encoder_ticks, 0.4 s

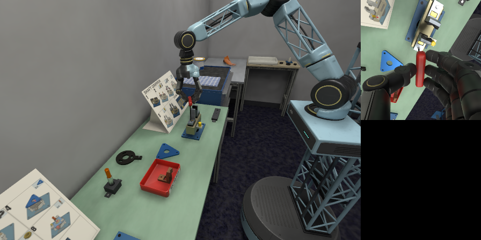R joints 40 40 62 96 -34 70 -163, 708 28 1117, -8 4 -100, -97 -23 7, 12, tips 0 -19 176, 30 16 177, 0 16 177, -30 16 177. Torso joints 530. Camera 573 858 1511, 19 -82 -53, -98 -20 -4
2507,2508,2754,3141,1667,2850,189,12,0,-19,176,30,16,177,0,16,177,-30,16,177,530

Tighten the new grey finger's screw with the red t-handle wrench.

2497,2468,2701,3159,1727,2796,442,0,0,3,166,30,2,172,0,6,173,-30,3,172,531
